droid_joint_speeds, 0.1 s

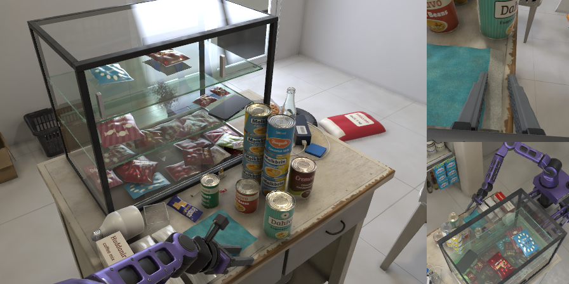R joints -115 -70 -120 102 44 -20 76, 664 -184 806, 77 5 -64, 6 -100 0, 31. Torso joints 53. Camera 260 -613 1550, 49 66 -57, 80 -59 0

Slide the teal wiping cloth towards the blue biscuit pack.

[0.03, -0.03, 0.04, 0.05, -0.08, -0.08, 0.02, 0.71, -0.001]
